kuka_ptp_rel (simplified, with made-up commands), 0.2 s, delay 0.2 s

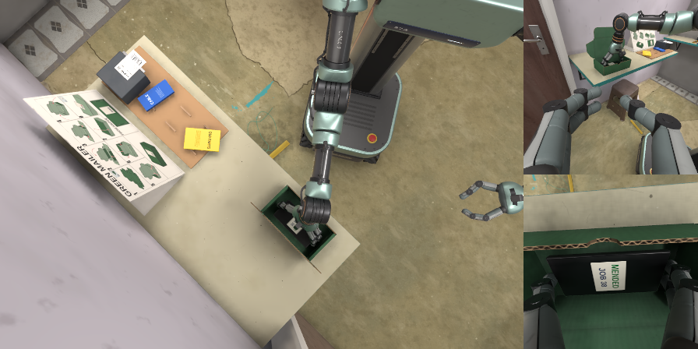R joints 39 -8 49 -12 -79 -53, 644 -177 885, 16 -8 -98, 52 85 1, 126, tips 0 -83 141, 12 80 143, -12 79 144. L joints -6 46 97 114 -64 9, 479 262 1059, 35 -87 -34, -93 -37 0, 25, tips 0 22 145, 12 -21 147, -12 -21 147. Torso joints 841. Base. Camera 698 -291 2337, -12 -3 -99, -24 97 0

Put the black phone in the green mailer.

R: PTP_REL {A1 0.06, A2 0.05, A3 -0.45, A4 0.03, A5 0.38, A6 0.06}
L: GRIP(25.6)
